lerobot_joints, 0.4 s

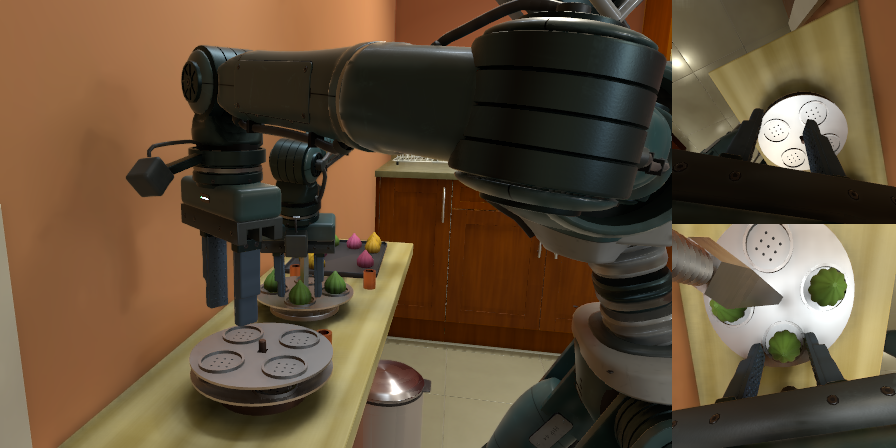R joints 96 -4 -105 77 -85 88 -23, 438 56 915, 5 -20 -98, -97 -24 0, 46. L joints 110 73 -102 110 -83 93 -88, 408 358 1004, 2 0 -100, 82 -57 2, 46. Torso joints 379. Base. Camera 188 800 1188, 24 -95 -21, -97 -25 1
{"right_j1.pos": 96.4, "right_j2.pos": -4.3, "right_j3.pos": -104.5, "right_j4.pos": 77.4, "right_j5.pos": -85.1, "right_j6.pos": 88.0, "right_j7.pos": -23.4, "right_grip.pos": 42, "left_j1.pos": 109.7, "left_j2.pos": 73.4, "left_j3.pos": -102.2, "left_j4.pos": 110.2, "left_j5.pos": -82.9, "left_j6.pos": 93.5, "left_j7.pos": -88.4, "left_grip.pos": 42, "t1.pos": 378.9, "forward.pos": 0.0, "left.pos": 0.0, "turn_left.pos": 0.0}

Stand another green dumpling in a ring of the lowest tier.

{"right_j1.pos": 101.7, "right_j2.pos": -3.2, "right_j3.pos": -101.4, "right_j4.pos": 78.3, "right_j5.pos": -80.8, "right_j6.pos": 91.8, "right_j7.pos": -24.3, "right_grip.pos": 42, "left_j1.pos": 109.7, "left_j2.pos": 73.4, "left_j3.pos": -102.2, "left_j4.pos": 110.2, "left_j5.pos": -82.9, "left_j6.pos": 93.5, "left_j7.pos": -88.4, "left_grip.pos": 42, "t1.pos": 379.0, "forward.pos": 0.0, "left.pos": 0.0, "turn_left.pos": 0.0}
